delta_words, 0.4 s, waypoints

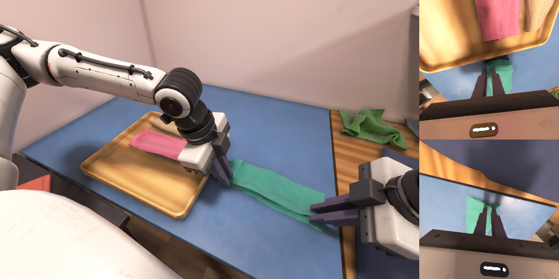R 234 371 170, -19 93 32, -41 22 -89, 13. L 42 371 266, 35 94 6, 42 -21 88, 14. Base. Head 32 42. Camera 397, 0 67 74, 100 0 0

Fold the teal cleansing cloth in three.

R left 5 near 13 tipnear 4 tipleft 2 L left 6 near 13 tipnear 4 tipleft 2 close 1 B500500500 E501500
